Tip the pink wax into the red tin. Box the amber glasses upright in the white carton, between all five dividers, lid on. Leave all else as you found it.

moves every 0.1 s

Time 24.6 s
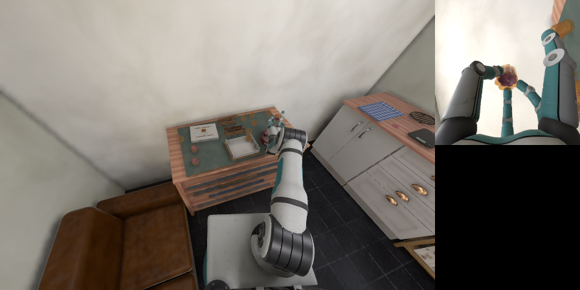C551 R607680457531474592407513535037t500474646i589471645m515521646r484522647l411471645e569612344

R499506498508501496500
R499501499504500498500
hold
Rr508484492
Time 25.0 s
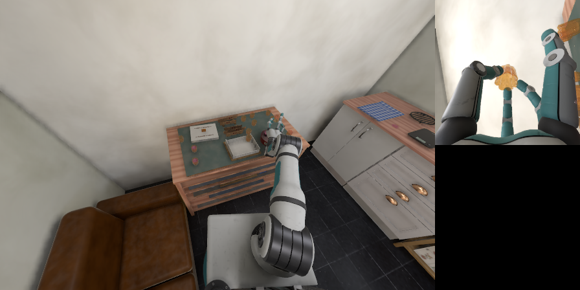C551 R607682457530466589408514536037t500474646i589471645m515521646r484522647l411471645e569620344

hold
hold
hold
hold
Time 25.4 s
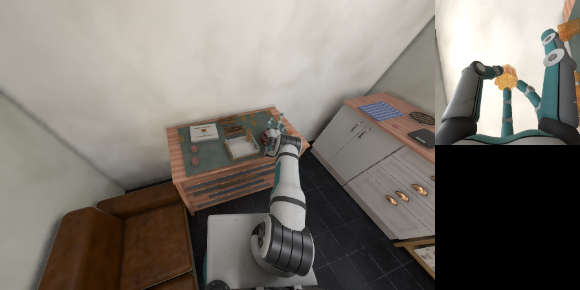C551 R607682457530466589408514536036t500474646i589471645m514521646r483522647l411471645e569620344

R499499499
hold
hold
hold
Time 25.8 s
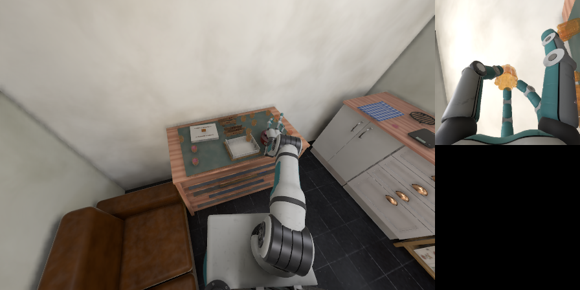C551 R607682457530466589408514536036t500474646i589471645m514521646r483522647l411471645e569620345

hold
R500496499499499503500
R499493498496498506500
R498489498492498511500
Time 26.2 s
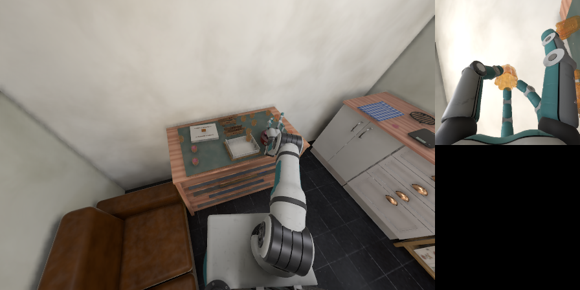C551 R606681457530470591407511534036t500474646i589471645m514521646r483522647l411471645e569616344

R498486498488498515500
R495484497485497519500
R491486496484497521500
R484489494484498522500
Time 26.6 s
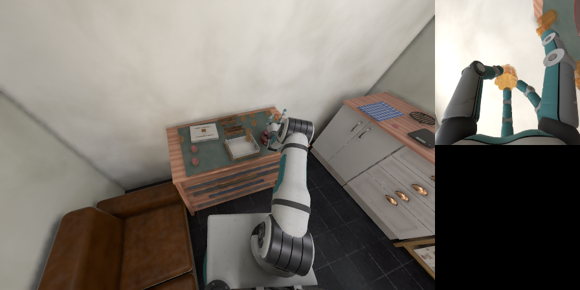C551 R604676456531498595405491530036t500474646i589471645m514521646r483522647l411471645e567593341

R478493492483499523500
R472495491483500523500
R467498490483500523500
R466500490483502523500
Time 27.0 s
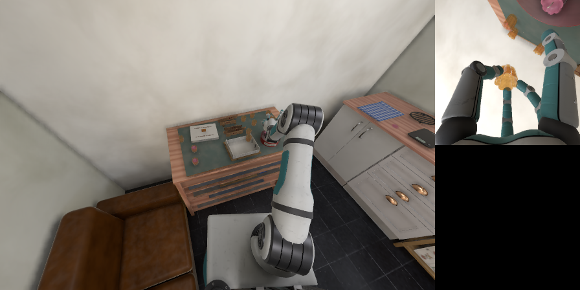C551 R594675453526528592411469534036t500474646i589471645m514521646r483522647l411471645e561574335

R466500490483503522500t499516492m494490495
R467499490482504521500
R467500490481506520500
R469503491481507518500
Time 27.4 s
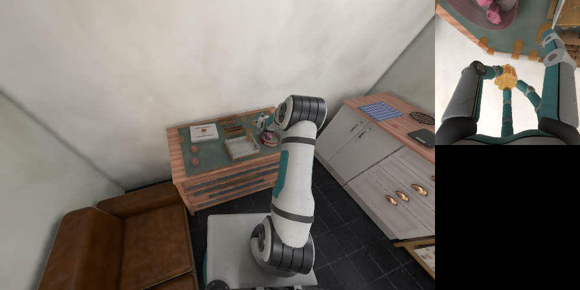C551 R577677448515562577430452552037t500474646i589471645m514521646r483522647l411471645e554565330

R469506492480508517500
R470509492480509516500
R472510492479511514500
R473512492479512512500
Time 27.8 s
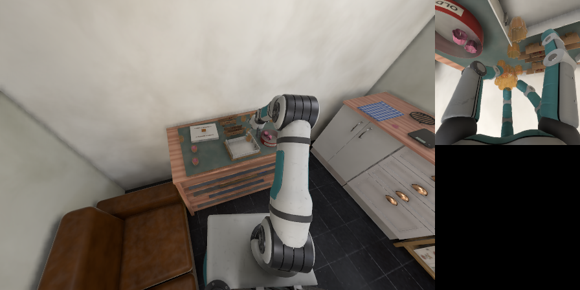C551 R563681444507584553451456575037t500474646i589471645m514521646r483522647l411471645e550565331

R474513493479512511500
R474515493478513509500
R475515493478514507500
R478516493480513505500t499516492r510484491
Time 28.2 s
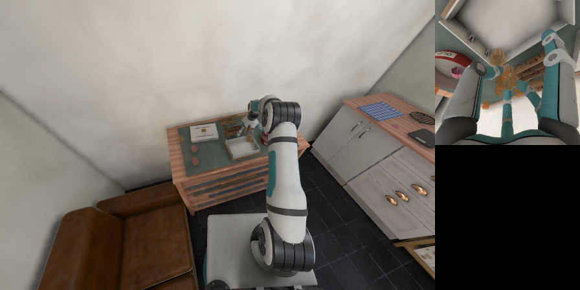C551 R551688441502598522473479594037t500474646i589471645m514521646r483522647l411471645e546576338

R483516494482511503500
R490515497486508502500t499516492
R497513498492505501500t499516492
R501507498497503500500t499516492m494490495
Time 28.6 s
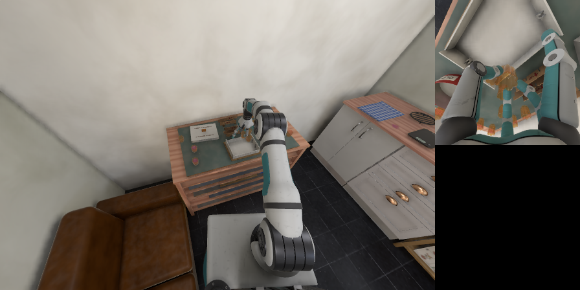C551 R546695439500600501487499599036t500474646i589471645m514521646r484522647l411471645e544591344

R501500498499501500500t499516492
Rt499516492
R501499499t499516492
R501501499t499516492
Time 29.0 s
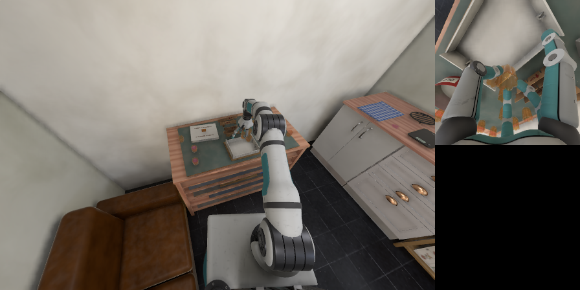C551 R546696439500600500488500599036t500474646i589471645m515521646r484522647l411471645e544592345

R501506499t499516492
R502513498t499516492m495490495
R502521498t499516492
R501526498t499514494m496492497r509486493
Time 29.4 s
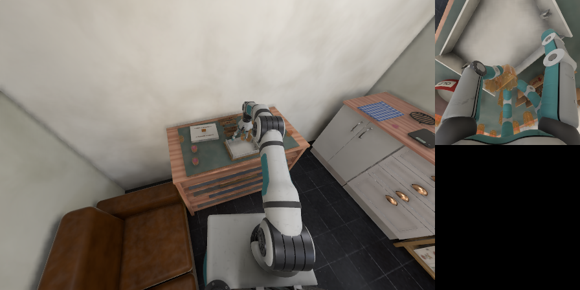C551 R546702439500600500487500599036t500474646i589471645m515520646r484522647l411471645e544596346

R500521499501500501500t499512495m498495498r508488494l501501501
R500514499t499512495
R501507498t499513494m496494497r508487493
Rt499515493m495492496r508485493l503500501
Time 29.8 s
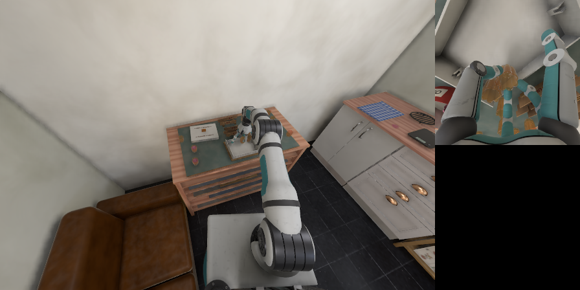C551 R546709439500600500487499599037t500473647i589471645m516520646r485522646l408471644e544600347

Rt499516492m493492496r508484492
Rt499517492m493491495
Rt499513494m495493496r506487494l502500501
R500501499t500504498m498498499r502496498l501500500
Rt500499500m501500500r500501500l500500501
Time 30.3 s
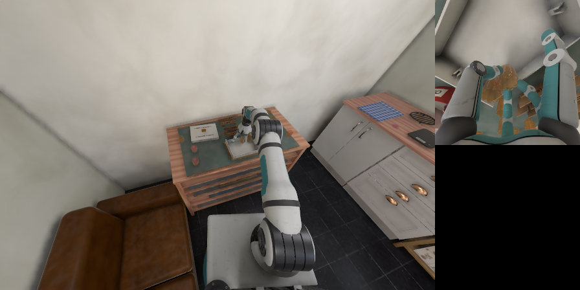C551 R546709439500600501487499599037t500473646i589471645m516520646r484522647l408471644e544600347

Rm501501500l500500501
R500500498t500499500r500501500l501500501
Rm502502501l500500499
R501498499t500498500m503504501r498503500l499500499
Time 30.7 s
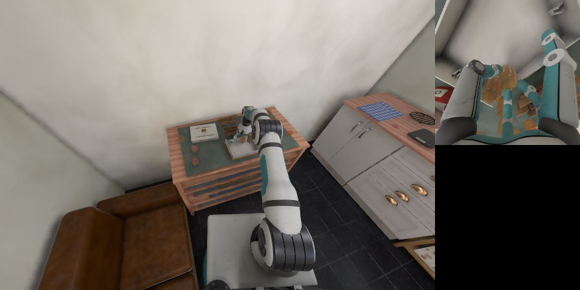C551 R546709439500600501487499599040t500471647i589471645m516521646r484523646l407471644e544600347

R501493498t500493500i508497496m506508501r495506500l494498496
R499487498t500489500i513496492m508512501r492510500l488495492
R489480496500498500500t500490500i516495489m507510500r493509500l487495491
R478476494500494500500i515495489m504506500r496505500l489496492
